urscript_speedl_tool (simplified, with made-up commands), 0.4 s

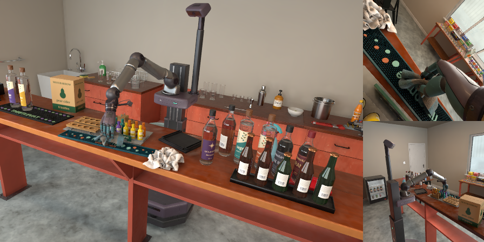R -336 612 1292, 0 100 0, 5 0 -100, 8, tips 21 32 125, 22 57 126, 4 53 126, -13 48 122, -27 50 109. Base. Camera 674, 3 35 93, 100 -9 0

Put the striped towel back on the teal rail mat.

speedl(in_tool([0.000, 0.000, 0.028, 0.01, 0.01, 0.00]), a=5)
rq_move(255)
set_thumb([0.000, 0.000, 0.000])
set_index([0.000, 0.000, 0.000])
set_middle([0.000, 0.000, 0.000])
set_ring([0.000, 0.000, 0.000])
set_little([0.000, 0.000, 0.000])
set_base([0.000, 0.000, 0.000])
